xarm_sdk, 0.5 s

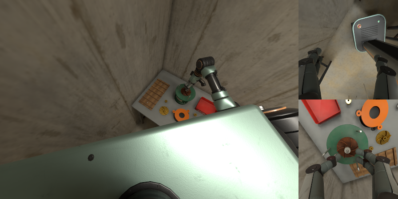R 455 -419 213, 0 1 -100, -34 94 1, 36, tips 0 -27 145, 12 26 146, -12 26 147. L 70 275 53, 0 0 -100, -27 -96 0, 126, tips 0 75 146, 12 -74 147, -12 -74 147. Base. Camera 112 -15 867, 42 -10 -90, -23 -97 0
right.set_servo_cartesian([454.5, -419.5, 213.0, 179.6, -0.2, -160.0])
right.set_gripper_position(240)
right.move_thumb(0.0, -26.7, 145.0)
right.move_index(11.5, 25.8, 146.2)
right.move_middle(-11.5, 26.0, 146.6)
left.set_servo_cartesian([70.3, 274.6, 53.5, -179.9, 0.1, -15.6])
left.set_gripper_position(850)
left.move_thumb(0.0, 75.0, 145.5)
left.move_index(11.5, -73.6, 146.7)
left.move_middle(-11.5, -73.9, 146.8)
base.move(0.0, 0.0, 0.0)

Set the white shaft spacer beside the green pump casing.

right.set_servo_cartesian([461.1, -425.5, 209.1, 180.2, 0.1, -159.9])
right.set_gripper_position(244)
right.move_thumb(0.0, -26.0, 144.9)
right.move_index(11.5, 26.2, 146.1)
right.move_middle(-11.5, 26.4, 146.6)
left.set_servo_cartesian([69.8, 274.7, 53.5, -179.9, 0.0, -15.6])
left.move_thumb(0.0, 75.2, 145.4)
left.move_index(11.5, -74.1, 146.5)
left.move_middle(-11.5, -74.0, 146.7)
